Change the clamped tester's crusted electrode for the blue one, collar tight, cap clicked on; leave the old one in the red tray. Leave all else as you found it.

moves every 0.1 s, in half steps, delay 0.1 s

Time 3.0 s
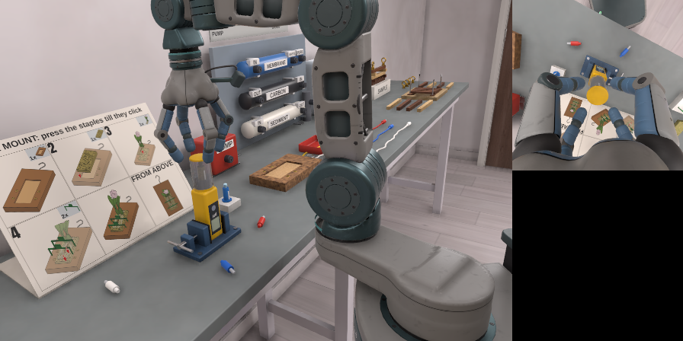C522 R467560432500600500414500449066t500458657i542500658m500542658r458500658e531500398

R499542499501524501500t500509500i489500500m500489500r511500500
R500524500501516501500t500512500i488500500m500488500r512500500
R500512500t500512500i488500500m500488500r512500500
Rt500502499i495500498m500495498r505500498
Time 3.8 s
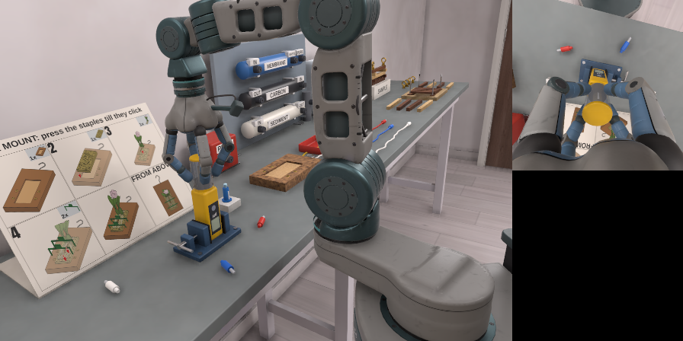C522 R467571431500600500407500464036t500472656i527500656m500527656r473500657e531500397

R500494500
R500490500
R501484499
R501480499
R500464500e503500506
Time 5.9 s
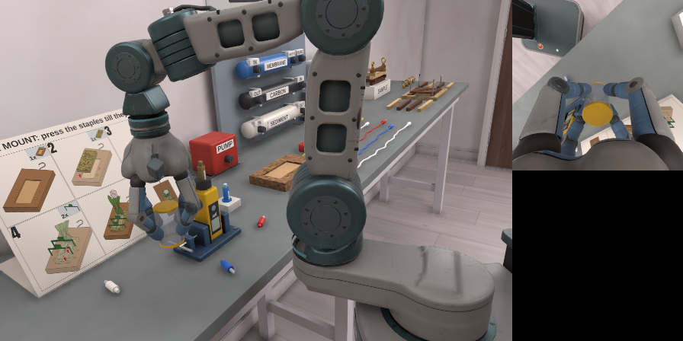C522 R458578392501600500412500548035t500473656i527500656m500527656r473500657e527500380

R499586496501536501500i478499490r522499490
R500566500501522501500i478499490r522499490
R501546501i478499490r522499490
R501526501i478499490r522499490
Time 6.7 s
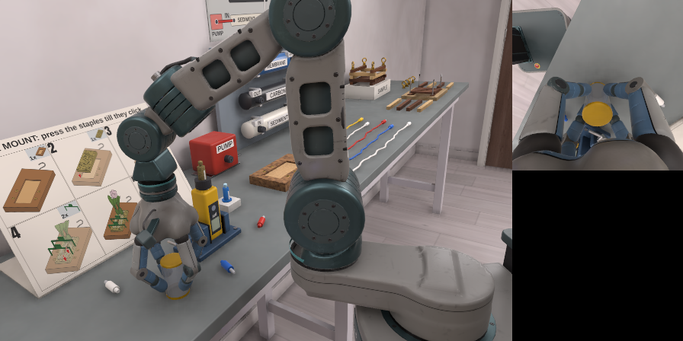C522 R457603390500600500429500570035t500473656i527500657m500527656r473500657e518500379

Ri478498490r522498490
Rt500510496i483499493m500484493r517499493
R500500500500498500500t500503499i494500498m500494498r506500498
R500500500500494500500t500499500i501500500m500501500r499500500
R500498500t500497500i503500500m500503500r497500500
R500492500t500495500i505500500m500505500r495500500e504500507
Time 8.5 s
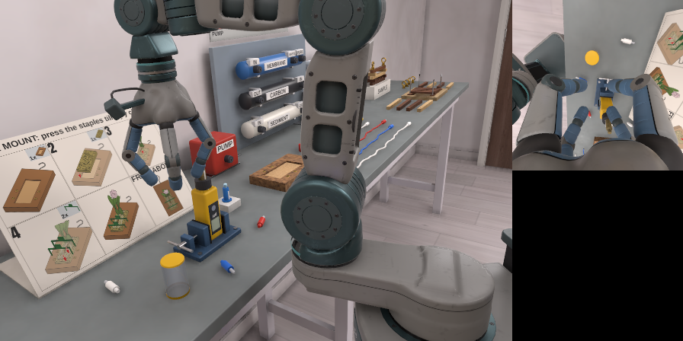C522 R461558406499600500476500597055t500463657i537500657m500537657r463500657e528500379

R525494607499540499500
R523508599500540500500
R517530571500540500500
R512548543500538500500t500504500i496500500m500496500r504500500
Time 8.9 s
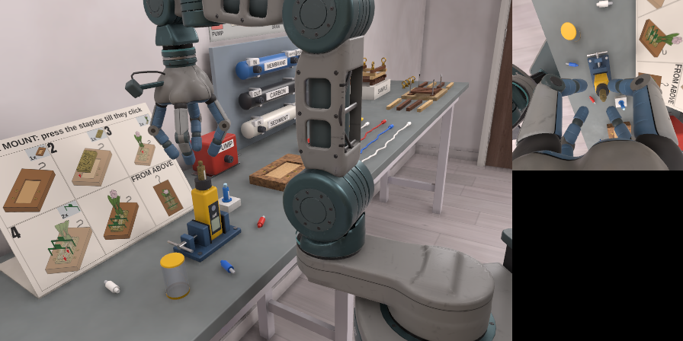C522 R466557428500600500505500600055t500463657i537500657m500537657r463500657e525500385

R505564520501538501500e500500506
R500570506501536501500t500504500i496500500r504500500
R500558500500522500500t500501500i499500500m500499500r501500500
R500536497t500506498i491500497m500491497r509500497
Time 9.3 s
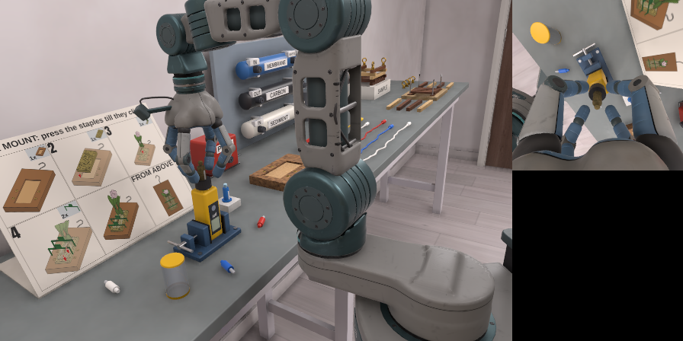C522 R467571432500600499531500595047t500467657i533500657m500533657r466500657e524500387

R501516499t500502499i496500499m500497499r504500499
R501504499501500501500t500508497i488500496m500489496r512500496
Rt500501500i499500500m500499500r501500500
Rt500505498i492500497m500491497r508500497
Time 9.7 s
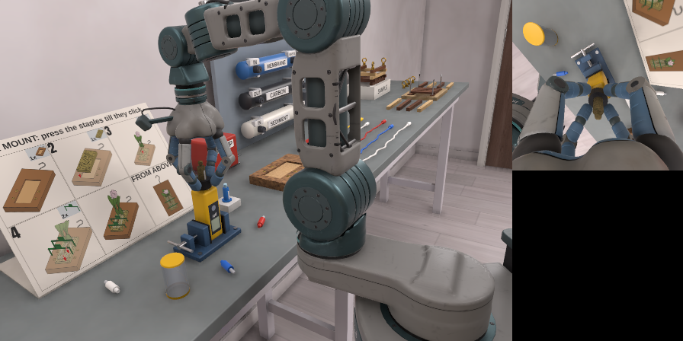C522 R467574431500600500532500595037t500471656i527500655m500528655r473500655e523500387

Rt500495502i507500503m500506503r493500503
Ri508500503m500508503
Ri509500504m500509504r492500504
Rt500498501i503500501m500503501r497500501
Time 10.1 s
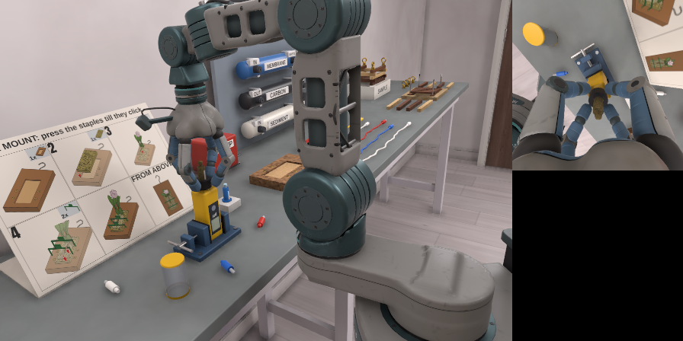C522 R467574431500600500532500595040t500470656i530500657m500529657r471500656e524500387

Rt500504501i494500500m500495500r505500500
R499500501500504500500t500509500m500493499
R499502501500508500500t500505500i493500499r506500500
R500502500500502500500t500505500i494500500m500495500r505500500
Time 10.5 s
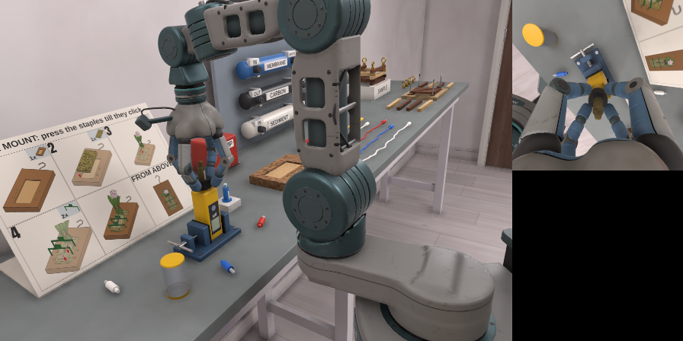C522 R467574431500600500534500594034t500475657i528500658m500528657r473500657e523500387

R500502500500488500500t500499500m500495500r504500500
R500500500500450500500t500506497i491500496m500491496r509500496
R500500500500412500500t500512494i482500491m500483491r518500491
R500500500500394500500t500516492i477500487m500478488r524500487
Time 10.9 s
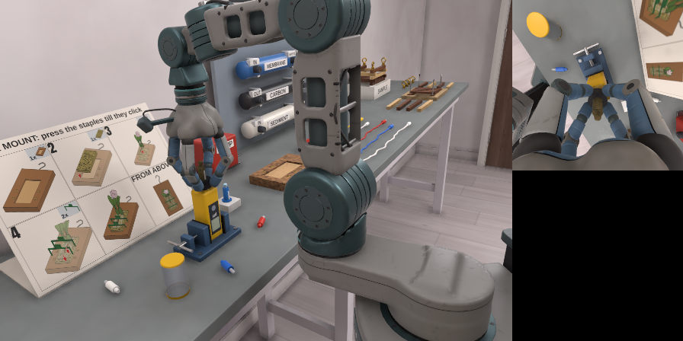C522 R467575431500600500511500599029t500476657i524500657m500525657r476500657e524500388

R500498500500392500500t500517492i474500485m500474486r526500485
R500498500500392500500t500517491i474500484m500474485r527500484
R500496500500390500500
R500496500500390500500i474500485
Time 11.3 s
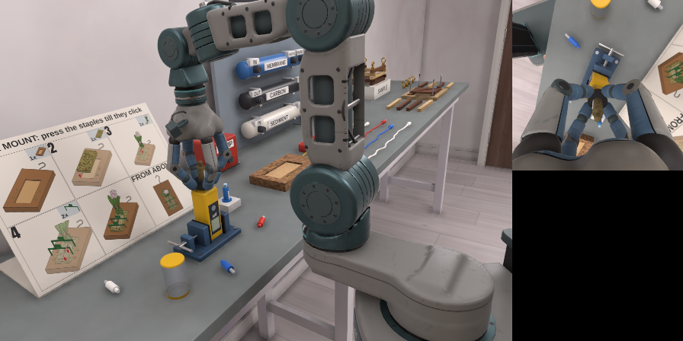C522 R467575431500600500436500577027t500478656i523500656m500523656r477500657e526500391

R500496500500392500500
R500496500500392500500
R500496500500392500500
R500496500499390501500e513502526
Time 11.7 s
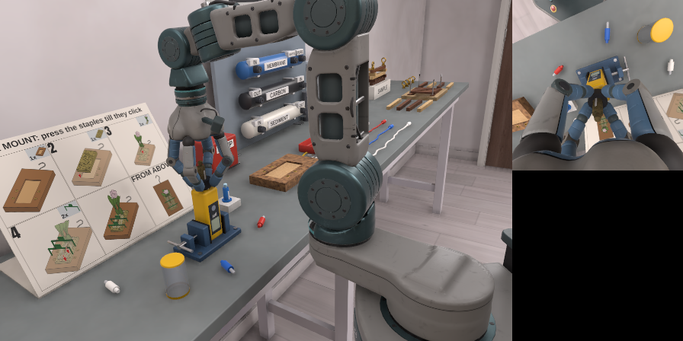C522 R467575431500600501400500508027t500478656i523500656m500523656r477500657e529500395

R500496500500390500500
R500496500500392500500
R499496499500392500500
R499496499500392500500
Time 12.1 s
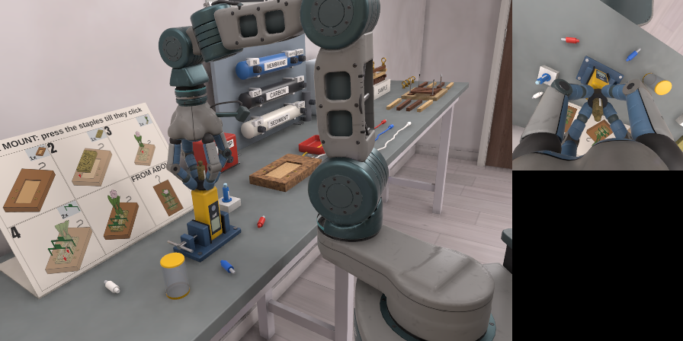C522 R467575432500600500426500433027t500478656i523500656m500523656r477500657e532500399

R499496499500392500500
R499496499500390500500
R500496500500390500500
R500496500500392500500
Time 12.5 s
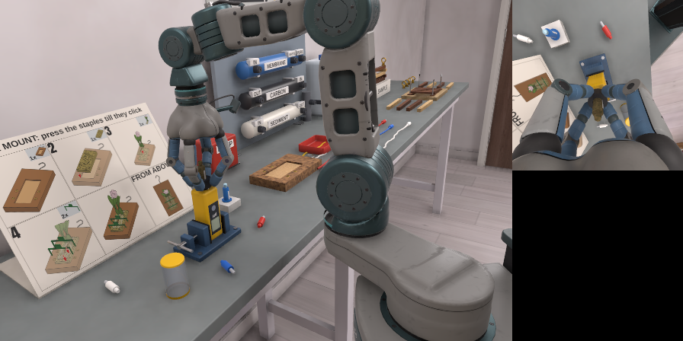C522 R467575432500600500497500400027t500478656i523500656m500523656r477500657e533500402

R500496497500398500500t500513494i480500489m500480490r521500489
R500496497500432500500t500504498i493500497m500493497r507500497
R501496499500470500500t500499500i501500500m500501500r499500500
R501496499500494500500t500497500i503500500m500503500r497500500
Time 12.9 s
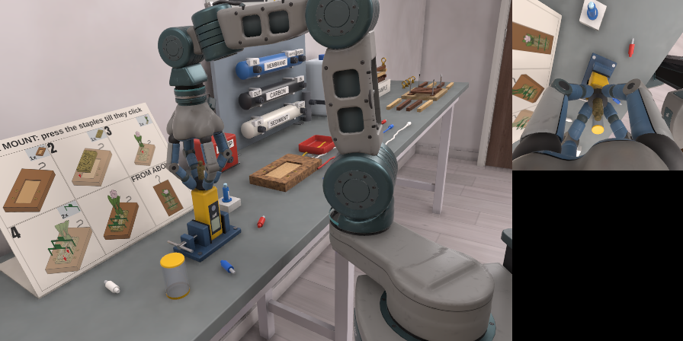C522 R467575432500600500554500416029t500476656i524500657m500524656r476500657e533501404

R500498500500512500500t500496500i504500500m500505500r496500500
R500498500500552500500
R500500500500588500500i503500500m500502500r497500500
R500500500500604500500t500498500i503500500m500502500r497500500
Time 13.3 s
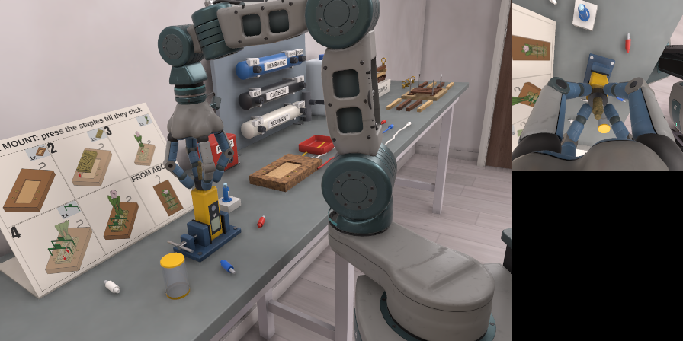C522 R467574431500600500533500406037t500472656i528500657m500529657r472500657e533501404

R500500500500608500500t500497501m500502501
R500500500500608500500i502500501r498500501
R501500499500608500500t500498501e495498491
R500500500500608500500m500501500
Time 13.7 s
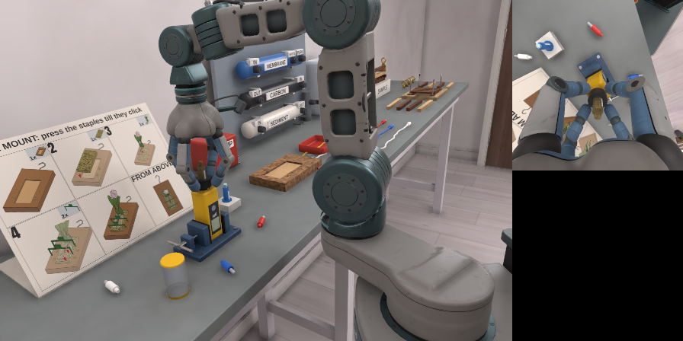C522 R467574432499600500456500410042t500470657i531500657m500531657r469500657e532500401

R500500500500608500500r499500500
R499500499499608499500
R500500500499606499500
R500500500500606500500
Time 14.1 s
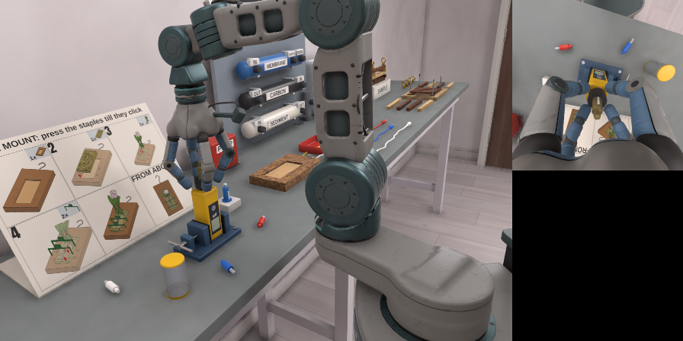C522 R467574431499600500408499460043t500469657i531500658m500531657r469500658e531500398

R500500500500608500500
R500500500500608500500
R500500500500606500500
R501500499500606500500
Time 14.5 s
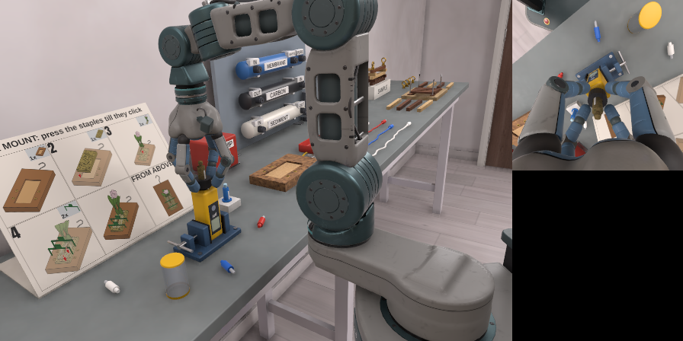C522 R467574432499600500407500538043t500469657i531500658m500531657r468500658e529500394

R501498499500608500500
R500498500500608500500e489502488
R499500501499608499500
R500500500500608500500
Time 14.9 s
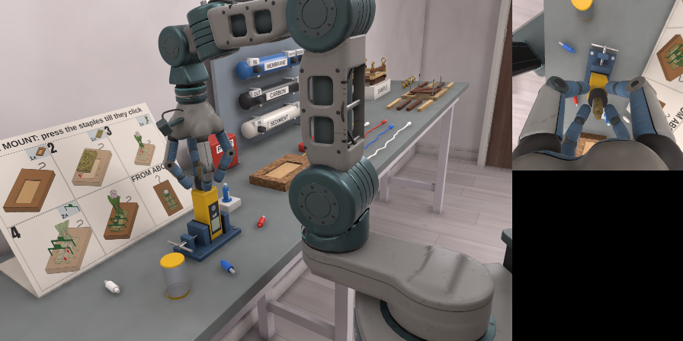C522 R467574431500600500471500596043t500469657i531500658m500531657r468500658e526500390

R499500499500606500500
R499500499500606500500
R501500501500608500500
R500500500501608499500
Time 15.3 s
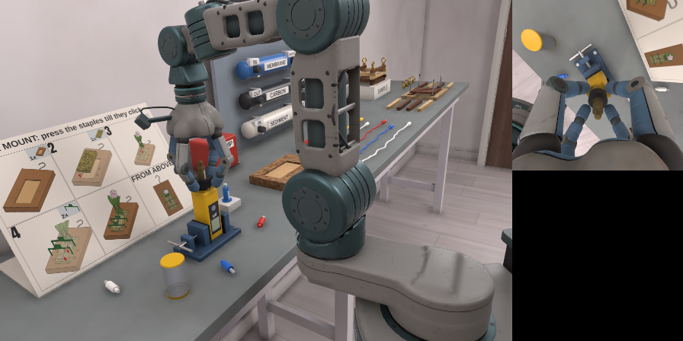C522 R467574432500600500549500587043t500469657i531500658m500531657r468500658e523500387

R500500500501606499500
R500500500500606500500
R500500500500608500500
R500500500500608500500
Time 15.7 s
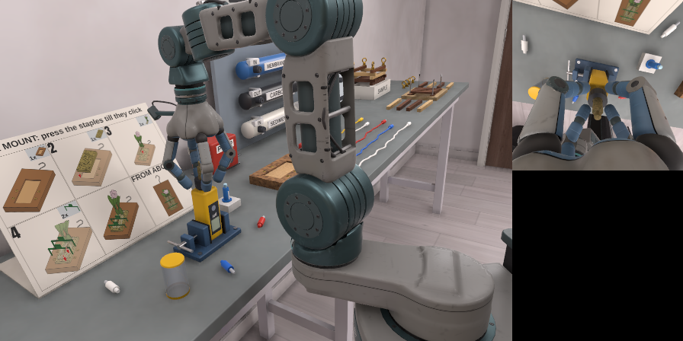C522 R467574432500600500596500526043t500469657i531500658m500531657r468500658e520500383

R499500499501600499500e492500491
R500498500501566499500
R500498500500528500500
R500500500
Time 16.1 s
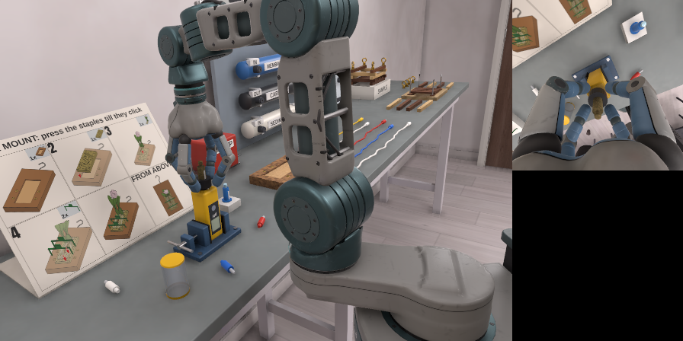C522 R467574431500600500595500470043t500469657i531500658m500531657r468500658e518500381

hold
hold
R500500500500504500500t500505500i494500500m500495500r505500500
R500500500500506500500
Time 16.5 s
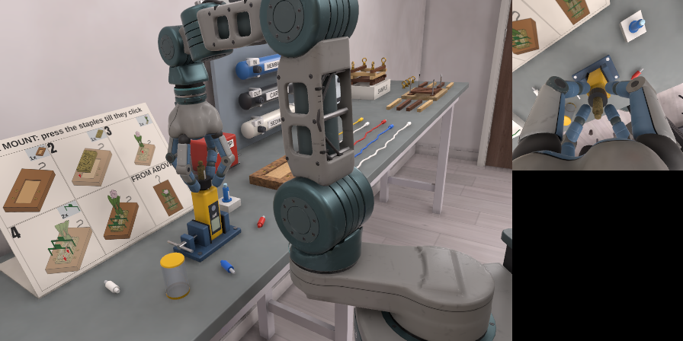C522 R467574431500600500594500466043t500469657i531500658m500531657r468500658e518500381

R500502500500502500500t500505500i494500500r505500500
R501502501500488500500t500505500i495500500m500495500r505500500
R501500501500450500500t500501500i498500499m500499500r501500500
R500500500500414500500t500503498i493500497m500495498r506500497
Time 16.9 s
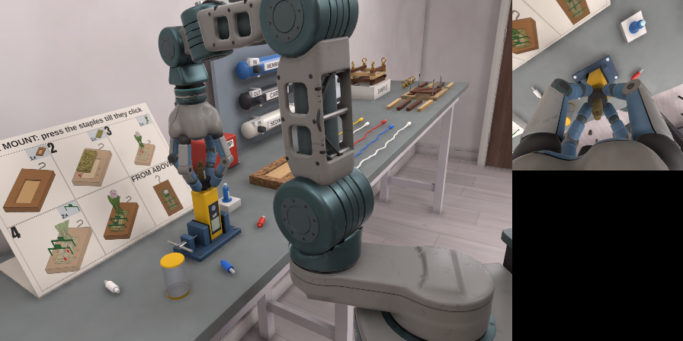C522 R467574432500600500596500472031t500475658i525500658m500526657r474500658e518500381

R500500500500398500500t500507496i488500494m500490495r511500494
R500500500500394500500t500510495i483500492m500485493r516500493
R500498500500394500500t500510495i482500491m500484492r516500492
R500498500499394501500i483500492m500485493
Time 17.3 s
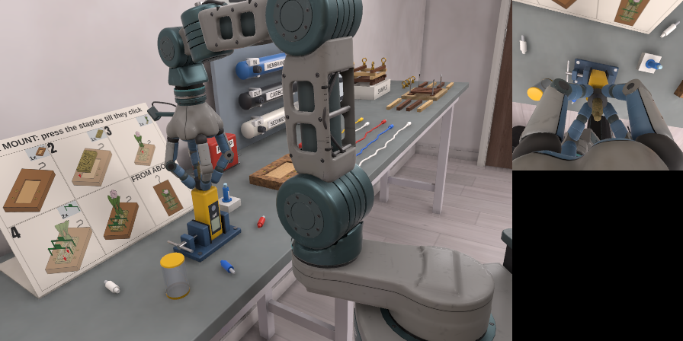C522 R467575432501600500589499545028t500476656i523500657m500524656r476500656e520500383

R500498500499394501500
R500496500500394500500e519500521
R500496500500394500500
R500498500499394501500
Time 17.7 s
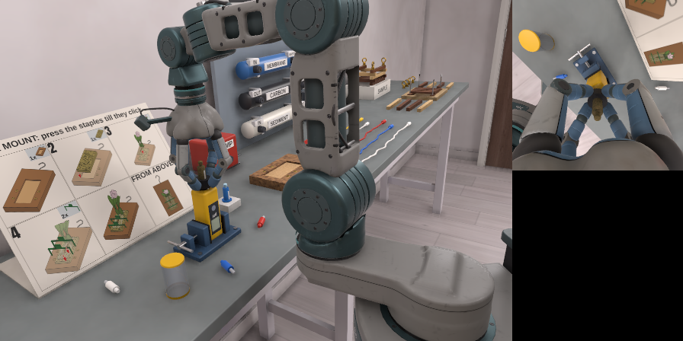C522 R467575432500600500541500591028t500477656i523500657m500524656r476500656e523500387

R500498500499394501500
R500496500500394500500
R500496500500394500500
R500498500500394500500
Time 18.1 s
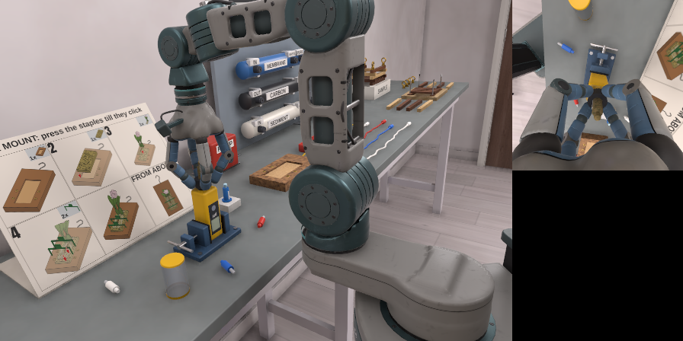C522 R467574431500600500455500589028t500476656i523500657m500524656r476500656e526500390

R501498501500394500500
R501496501499394499500
R500496500499394499500
R500498500500396500500
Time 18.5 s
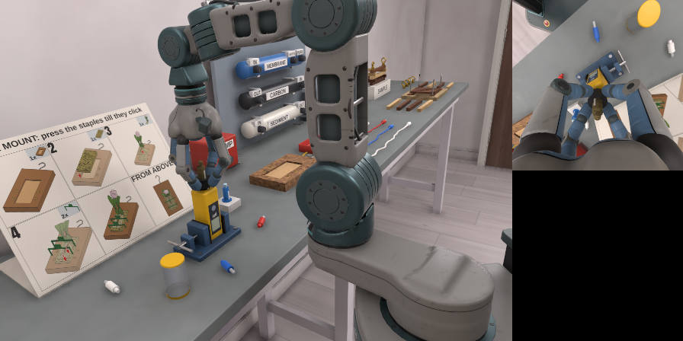C522 R467574431500600500405500531028t500476656i523500657m500524656r476500656e528500394

R500498500500396500500
R500496500500394500500
R500498500500394500500
R500498500500394500500
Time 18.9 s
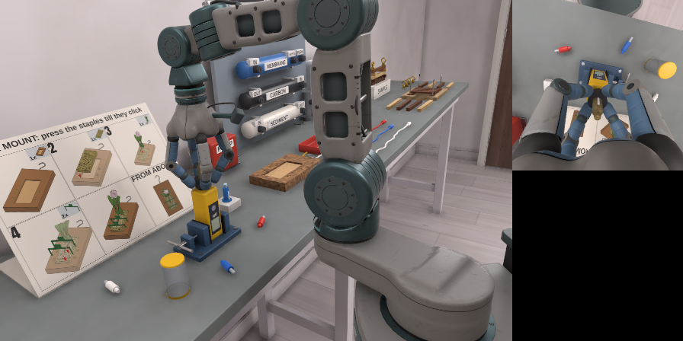C522 R467574431500600500411500455028t500476656i523500657m500524656r476500656e530500398

R500496500500394500500
R500498500500394500500
R500498500500394500500
R500498500500394500500
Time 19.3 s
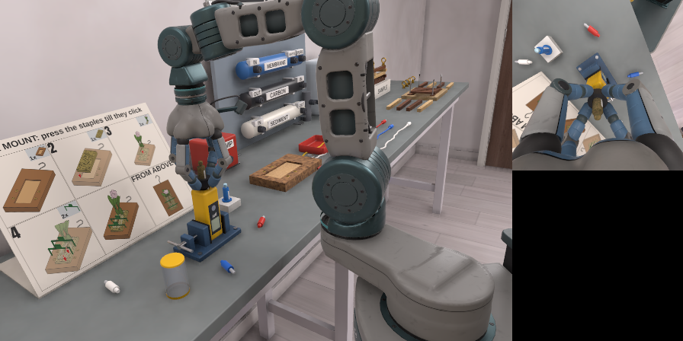C522 R467574431500600500468500405028t500477656i523500657m500524656r476500656e532500401

R500498500499394501500
R500496500499400501500t500507497i487499494m500489495r512499495
R500498500500434500500t500502499i496500498m500496498r504500498
R500498500501470501500t500499500i501500500m500501500r499500500
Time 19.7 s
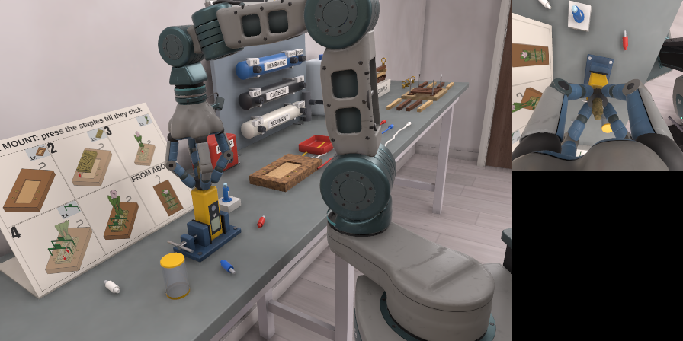C522 R467574432500600499534499406028t500477656i523500657m500524656r476500656e533501404

R500496500501494501500t500497500i503500500m500503500r497500500
R500496500500514500500t500496500i504500500m500504500r496500500
R500498500500554500500
R500500500500590500500i504500500e497500497
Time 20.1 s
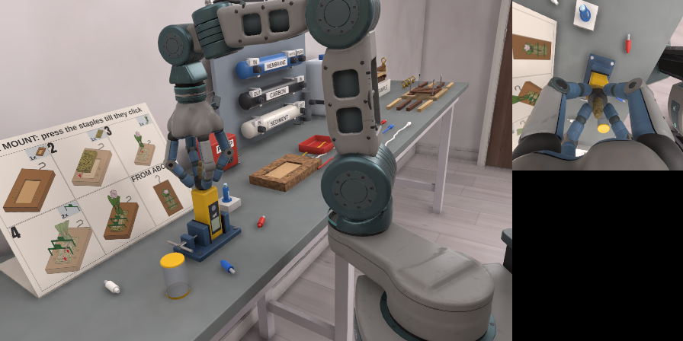C522 R467574432500600500538500408036t500472656i527500657m500527656r473500657e533501404

R500500500500608500500t500498501i503500500m500502501r498500501
R500500500500612500500t500498501i503500500m500502501r498500501
R500500500500614500500t500498501m500502501r498500501
R500500500499614499500m500502500r498500500
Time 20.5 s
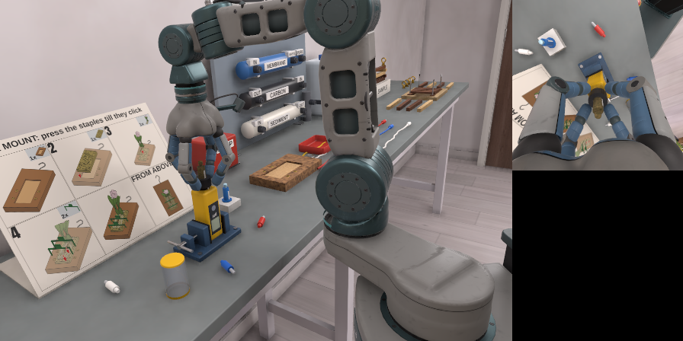C522 R467574432500600500461500408041t500470657i531500657m500530657r470500657e533500402

R500500500499612499500t500499500
R499500499500612500500t500499500m500501500
R499500499500612500500
R500500500500612500500
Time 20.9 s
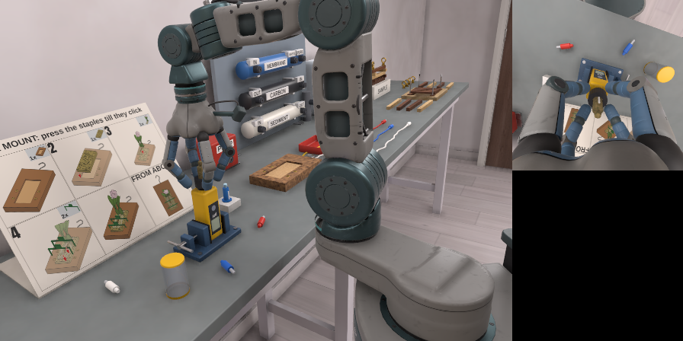C522 R467574432500600500409500458043t500469657i531500657m500531657r469500657e531500398

R500500500500612500500
R500500500500612500500
R500500500500612500500
R500500500499612499500
